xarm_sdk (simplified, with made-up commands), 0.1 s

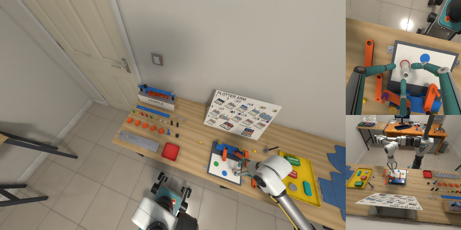R 479 -321 874, 1 1 -100, 17 99 1, 44, tips 0 -29 199, 24 14 199, -24 14 200. Base. Camera 235 22 1683, 44 24 -87, 47 -88 -1
arm.set_servo_cartesian([478.9, -320.8, 873.6, 179.2, 0.5, 170.1])
arm.set_gripper_position(213)
arm.move_thumb(0.0, -28.6, 199.4)
arm.move_index(24.4, 14.0, 199.4)
arm.move_middle(-24.4, 14.1, 199.5)
base.move(0.0, 0.0, 0.0)

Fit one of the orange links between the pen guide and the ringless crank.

arm.set_servo_cartesian([485.1, -362.1, 904.0, 179.2, 0.3, 176.3])
arm.set_gripper_position(306)
arm.move_thumb(0.0, -37.5, 199.4)
arm.move_index(32.5, 18.5, 199.4)
arm.move_middle(-32.1, 18.9, 199.5)
base.move(0.0, 0.1, 0.0)
